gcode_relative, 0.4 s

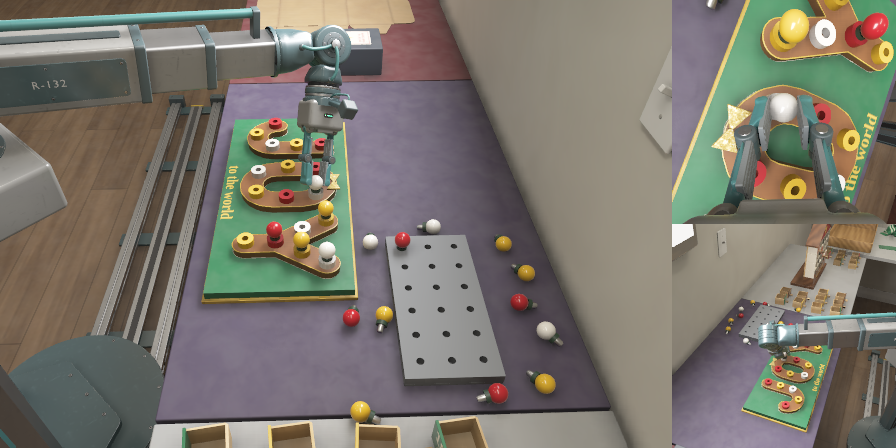R 498 -346 833, -50 -32 -81, -85 36 38, 24. Base. Camera -62 -899 1457, 54 49 -69, 67 -74 0

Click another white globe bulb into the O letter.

G91 G1 X0.2 Y-0.1 Z3.7 A0.0 B0.0 C0.0 S0.1
